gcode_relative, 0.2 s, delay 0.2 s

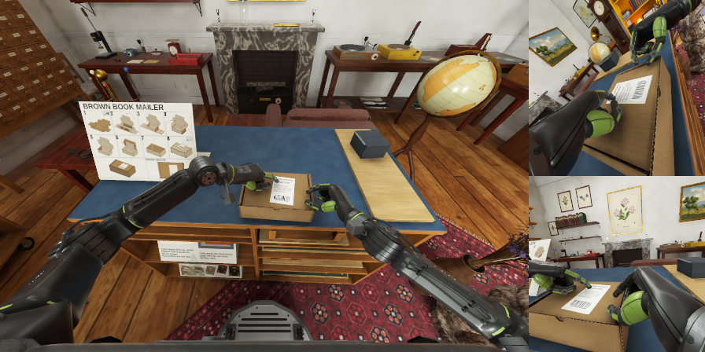R 436 -145 933, 43 70 -57, 88 -19 43, 7, tips 16 31 124, 15 63 126, 7 44 74, -10 40 66, -21 39 59. L 489 15 904, 14 -24 -96, -48 83 -28, 0, tips 33 -78 95, 24 -114 120, 5 -40 64, -10 -38 59, -22 -37 55. Base. Head 0 47. Camera 100 -1 1391, 68 0 -73, 0 -100 0

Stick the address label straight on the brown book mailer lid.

T1 G91 G1 X0.0 Y0.0 Z0.0 A0.0 B0.0 C0.0 S16.7
T2 G91 G1 X-20.5 Y3.6 Z0.1
T2 M100 (index) 1.4 0.6 0.2
